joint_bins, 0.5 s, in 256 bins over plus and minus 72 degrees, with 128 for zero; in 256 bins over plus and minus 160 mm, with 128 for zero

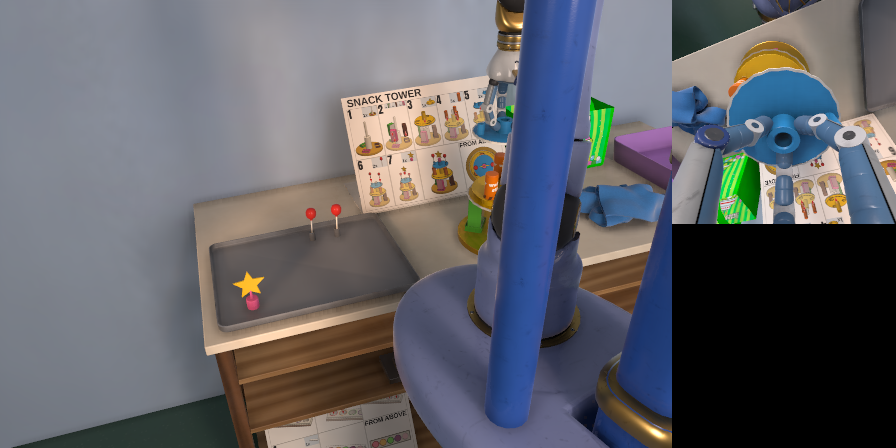R joints 59 19 23 97 -7 65 -61, 401 -286 286, 1 1 -100, 90 44 2, 25, tips 0 -21 147, 18 10 147, -18 11 146. Torso joints 530. Base. Camera -362 517 711, 76 -39 -52, -50 -86 -7

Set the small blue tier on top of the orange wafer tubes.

129 132 126 128 127 124 126 19 128 128 128 128 128 128 128 128 128 128 128 128 128
